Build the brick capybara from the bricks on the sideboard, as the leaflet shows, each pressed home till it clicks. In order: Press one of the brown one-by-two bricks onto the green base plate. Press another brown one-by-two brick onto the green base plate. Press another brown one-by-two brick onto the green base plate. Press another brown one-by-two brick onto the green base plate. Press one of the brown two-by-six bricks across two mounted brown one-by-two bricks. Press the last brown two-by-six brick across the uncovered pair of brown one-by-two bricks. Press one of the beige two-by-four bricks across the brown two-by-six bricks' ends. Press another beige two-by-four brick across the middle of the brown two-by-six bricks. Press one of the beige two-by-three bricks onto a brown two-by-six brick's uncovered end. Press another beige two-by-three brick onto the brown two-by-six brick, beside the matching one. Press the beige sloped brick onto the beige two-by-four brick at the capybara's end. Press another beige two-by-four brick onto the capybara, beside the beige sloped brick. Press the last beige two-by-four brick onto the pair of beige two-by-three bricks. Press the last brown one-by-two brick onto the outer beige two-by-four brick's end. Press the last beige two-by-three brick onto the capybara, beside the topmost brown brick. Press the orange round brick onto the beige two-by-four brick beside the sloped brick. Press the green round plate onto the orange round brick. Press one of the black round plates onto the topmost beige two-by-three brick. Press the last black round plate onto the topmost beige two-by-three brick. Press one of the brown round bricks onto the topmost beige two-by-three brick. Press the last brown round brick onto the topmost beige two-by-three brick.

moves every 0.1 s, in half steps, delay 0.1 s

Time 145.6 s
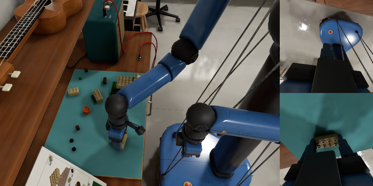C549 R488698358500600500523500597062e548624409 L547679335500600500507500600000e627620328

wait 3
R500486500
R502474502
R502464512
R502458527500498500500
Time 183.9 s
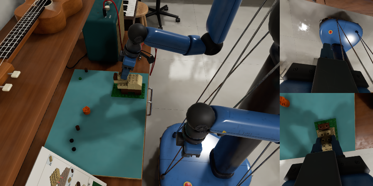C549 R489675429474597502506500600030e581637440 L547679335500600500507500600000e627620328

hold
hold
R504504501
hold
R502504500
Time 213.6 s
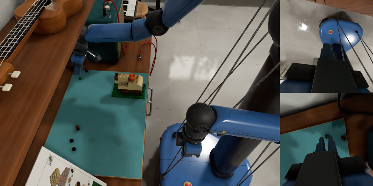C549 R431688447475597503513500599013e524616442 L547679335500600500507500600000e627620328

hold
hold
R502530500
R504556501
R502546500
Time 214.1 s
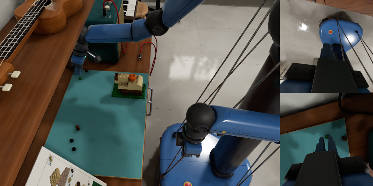C549 R431691447475597503513500599013e523615442 L547679335500600500507500600000e627620328

R500524500
R500514498
R500508498
hold
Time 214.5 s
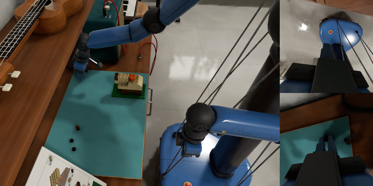C549 R431698447475597503513500599013e521613442 L547679335500600500507500600000e627620328

hold
R500500502500500500487
hold
R500500500
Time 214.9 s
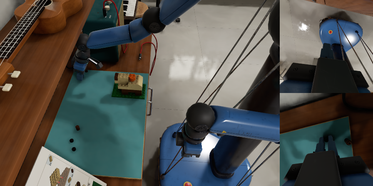C549 R431699447474597503513500599013e521613442 L547679335500600500507500600000e627620328

hold
hold
hold
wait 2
R500490500
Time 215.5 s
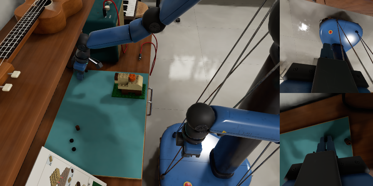C549 R431698447474597503513500599008e521613442 L547679335500600500507500600000e627620328

R502476500
R509464497
R523458495
R548456491500498500500
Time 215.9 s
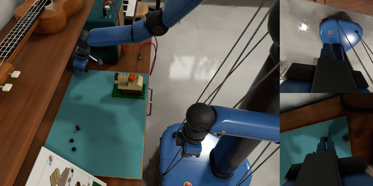C549 R433693447474597503513500599008e524616442 L547679335500600500507500600000e627621328

R571456488
R589452489500498500500
R600450491
R609452490500498498500
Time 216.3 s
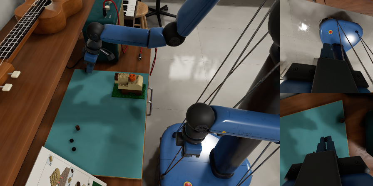C549 R449682444474596503512500599008e541627441 L547679335500600500507500600000e627621328

R611454490500496498500
R611458486
R610464482500498498500
R607470474500498498500
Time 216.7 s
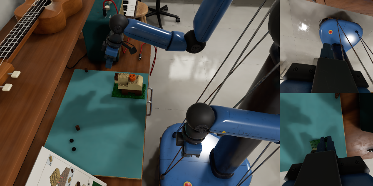C549 R473672442474596502510500600008e563635440 L547679335500600500507500600000e627621328

R602478465
R591492459500498498500
R580504455
R556512464498498500500
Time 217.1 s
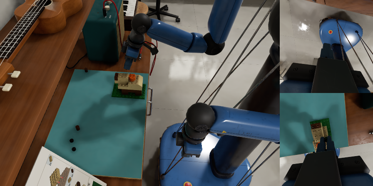C549 R497668433474597503508499600008e587637440 L547679335500600500507500600000e627621328

R530516476498498500500
R512512488
hold
R500500500
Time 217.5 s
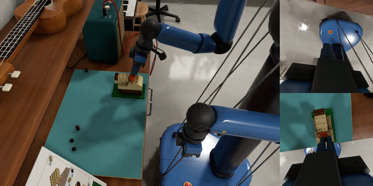C549 R501671429474597502507500600008e591637441 L547679335500600500507500600000e627621328

hold
hold
R500502500
R500506500
R502508500
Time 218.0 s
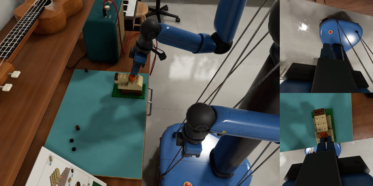C549 R501671429474597502507500600008e591637441 L547679335500600500507500600000e627620328

R500508500
R500506500
hold
hold
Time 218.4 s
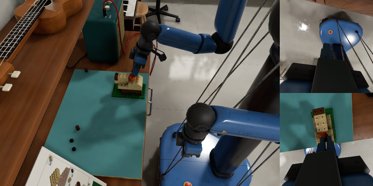C549 R501672429474597502507500600008e592637441 L547679335500600500507500600000e627620328

R498504502
R496504501
hold
hold
hold
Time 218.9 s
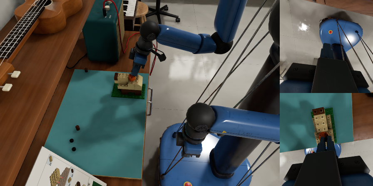C549 R501672430474597502507500600008e591637441 L547679335500600500507500600000e627620328

R500506500
R500510500
R500512502
R498514502
hold
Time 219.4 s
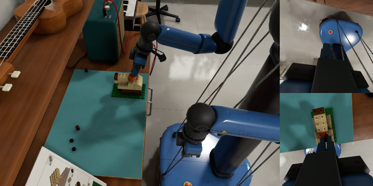C549 R501673430474596502507500600008e592637441 L548679335500600500507500600000e627620328

hold
R500510502
R500504502
hold
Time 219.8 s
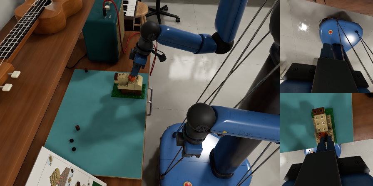C549 R501673430474596502507500600008e592637441 L548679335500600500507500600000e627620328

hold
hold
R498502500500500500510
R498500500
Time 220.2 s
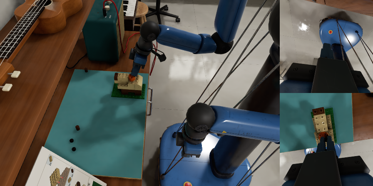C549 R501673430474597502507500600008e592637441 L547679335500600500507500600000e627621328

hold
hold
hold
hold
hold
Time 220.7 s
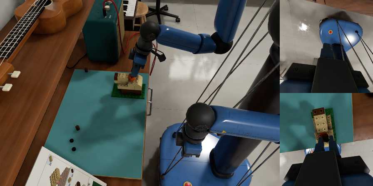C549 R500673430474597502507500600018e592637441 L547679335500600500507500600000e627621328

hold
R500490502 L490502502500502500513
R504482501 L473504504
R512484502500500498500 L444506508
R528490504501500496500 L418508510
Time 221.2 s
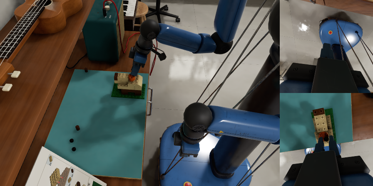C549 R501671430474597502507500600018e591637441 L545679335500600500507500600000e624622328

R558500507499500492500 L397508513500502500500
R590508507500500488500 L386508517
R613514505500500486500 L382508519
R627520505498500484500 L382508517500502500500
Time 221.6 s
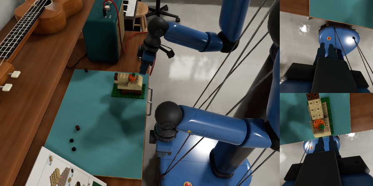C549 R513670431480598502507500600018e601635443 L523681338500600500508500600013e602633329

R630522511499500482500 L383510515
R626522521499500482500 L382510517500502502500
R608522535498500484500 L382510517500502502500
R588520546498500488500 L382508517
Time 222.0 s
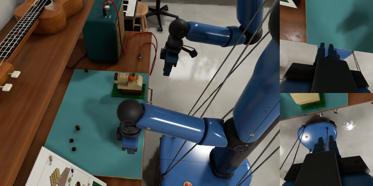C549 R544675435494600501507500600018e628625445 L494684342500600500510500600013e569637333

R557516537499500492500 L383508515500502502500
R531510523501500494500 L383510515
R512506512 L382510517500502500500
L384508517
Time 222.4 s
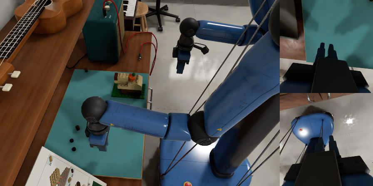C549 R555678442499600500507500600018e635620436 L468686346500600500511500599013e543631336

L394506516502502502500
L409504513
L436504509500502502500
L465502505
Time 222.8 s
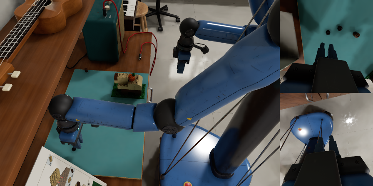C549 R555679442500600500507500600018e635620436 L447687349501600500512500599013e526623338

L486502502
hold
hold
hold
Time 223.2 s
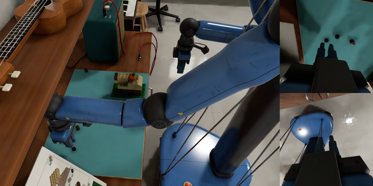C549 R555679442500600500507500600018e635620436 L442688349500600500513500599013e521619339

hold
L500538500
L500570500
L502554498
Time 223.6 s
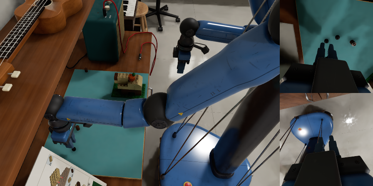C549 R555679442500600500507500600018e635620436 L442691349500600500513500599013e520619339

L500520500
L500504500
hold
hold
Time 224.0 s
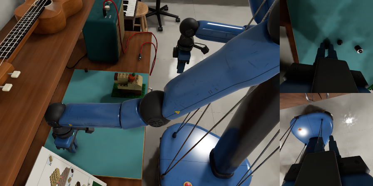C549 R555679442500600500507500600018e635620436 L442698349500600500513500599013e519617339

hold
L500502500500500500487
hold
hold
hold
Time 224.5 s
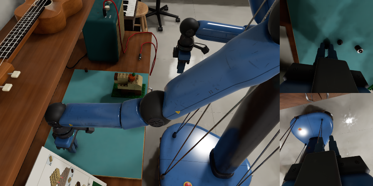C549 R555679442500600500507500600018e635620436 L442698349500600500513500599009e519617339

hold
hold
L500490500
L502478502
L504470511
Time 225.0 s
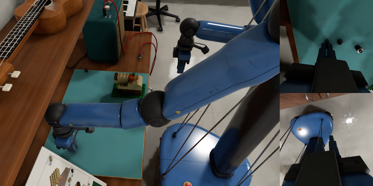C549 R555679442500600500507500600018e635620436 L443698349500600500513500599007e519618339

L513466522
L525462548
L538460572500498500500
L547458592
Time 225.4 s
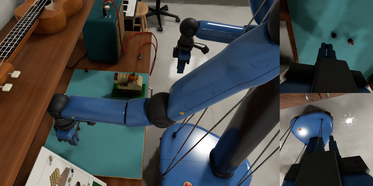C549 R555679442500600500507500600018e635620436 L445690355500600500513500599008e524621341

L552460601500498498500
L555460605500498498500
L555460607
L555462605502498500500
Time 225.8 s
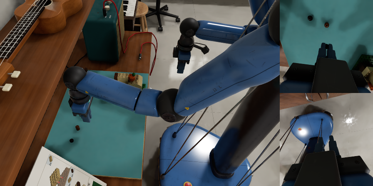C549 R555679442500600500507500600018e635620436 L458680379500600499511501599008e533625351

L555464605502496500500
L555466605
L553468607500498498500
L553474607
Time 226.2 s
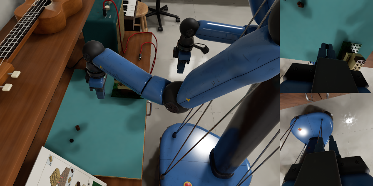C549 R555679442500600500507500600018e635620436 L469673400499600500509500600007e536625357

L553480605500498500500
L550486597
L544492582
L530498555502498498500
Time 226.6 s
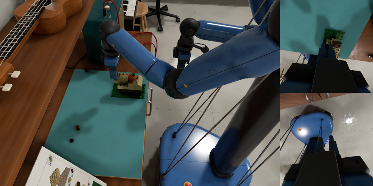C549 R555679442500600500507500600018e635620436 L480669422499600499508501600007e538621368

L516504531
L506502513
hold
L500500500
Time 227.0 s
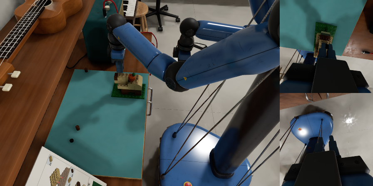C549 R555679442500600500507500600018e635620436 L485669431500600500507500600007e538619372

hold
L498500500
L496504499
L496508499500502500500
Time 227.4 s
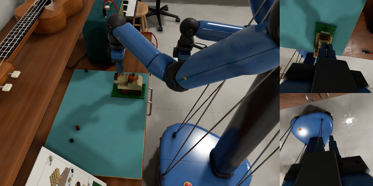C549 R555679442500600500507500600018e635620436 L484669431500600500507500600007e538619372

L496512499
L498514500
L500510500
L502506500
